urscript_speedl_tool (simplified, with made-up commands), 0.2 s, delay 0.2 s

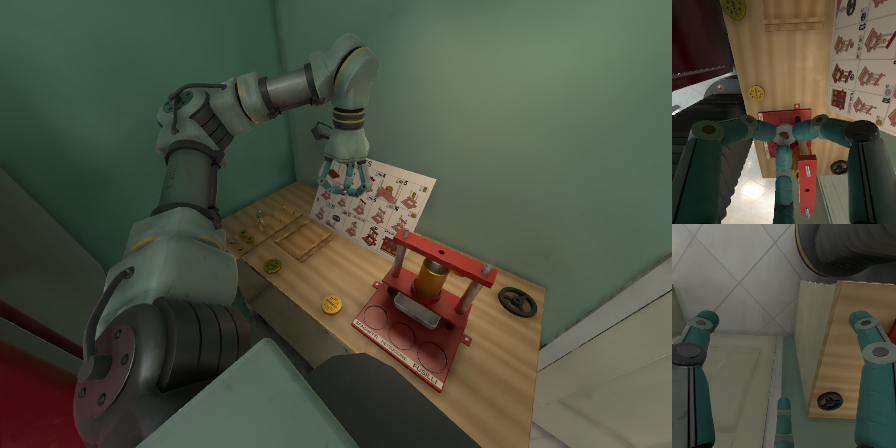R 467 404 -13, 0 100 0, -42 0 91, 142, tips 0 -82 147, 71 41 147, -71 41 147. L 21 277 452, -1 100 1, 24 0 97, 19, tips 0 18 132, 15 -9 132, -15 -9 132. Base. Head 44 39. Camera 595, 0 64 77, 100 0 0

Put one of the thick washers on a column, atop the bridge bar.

right: speedl(in_tool([-0.001, -0.002, 0.001, 0.00, 0.00, 0.00]), a=5)
right: rq_move(0)
right: set_thumb([0.000, 0.000, 0.000])
right: set_index([0.000, 0.000, 0.000])
right: set_middle([0.000, 0.000, 0.000])
left: speedl(in_tool([-0.288, -0.025, 0.027, 0.00, 0.00, 0.69]), a=5)
left: rq_move(247)
left: set_thumb([0.000, 0.000, 0.000])
left: set_index([0.000, 0.000, 0.000])
left: set_middle([0.000, 0.000, 0.000])
set_base([0.000, 0.000, 0.00])
set_head([0.00, 0.00])
